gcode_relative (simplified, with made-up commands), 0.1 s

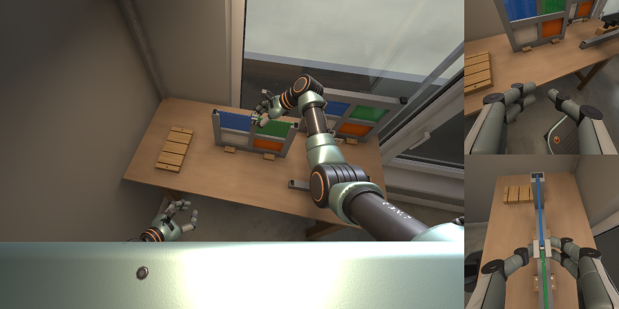R 634 -90 1038, 16 59 -79, 97 -24 2, 18, tips 0 -17 145, 12 18 146, -12 18 146. L 297 142 975, 64 -45 -62, -62 -78 -7, 18, tips 0 18 145, 12 -17 146, -12 -17 146. Base. Head 0 61. Camera 118 0 1684, 48 0 -87, 0 -100 0

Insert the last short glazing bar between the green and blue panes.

T1 G91 G1 X0.6 Y0.1 Z-3.3 A0.0 B0.0 C0.0 S3.1
